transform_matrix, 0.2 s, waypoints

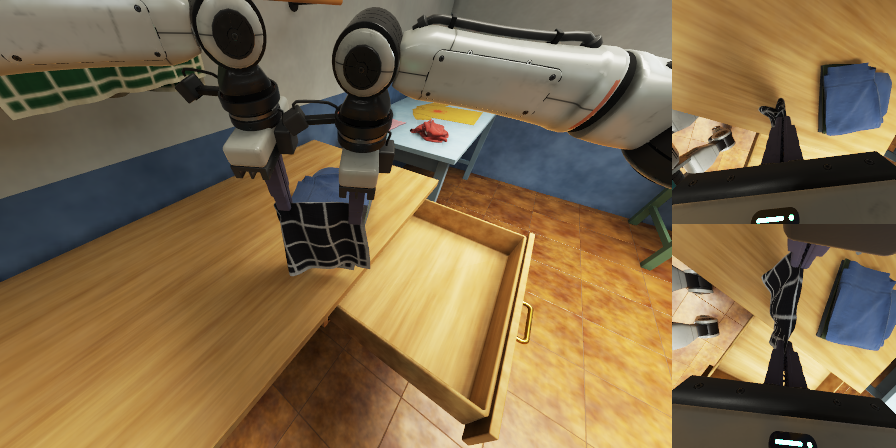R 484 -38 1010, 21 -2 -98, 97 -12 21, 3. L 499 98 1032, 21 -2 -98, 97 -13 22, 2. Base. Head 0 42. Camera 154 0 1287, 74 0 -67, 0 -100 0
right matrix: 0.125 0.970 0.209 0.484 0.992 -0.124 -0.020 -0.038 0.006 0.210 -0.978 1.010; gripper: 0.003
left matrix: 0.128 0.968 0.215 0.499 0.992 -0.125 -0.025 0.098 0.003 0.216 -0.976 1.032; gripper: 0.002
base: 0.000 0.000 0.000
head: -0.002 0.734

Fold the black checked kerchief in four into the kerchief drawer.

right matrix: 0.127 0.970 0.209 0.484 0.992 -0.125 -0.022 -0.038 0.005 0.210 -0.978 1.010; gripper: 0.000
left matrix: 0.121 0.970 0.210 0.499 0.993 -0.118 -0.026 0.099 0.000 0.212 -0.977 1.032; gripper: 0.001
base: 0.000 0.000 -0.239
head: 0.002 0.733
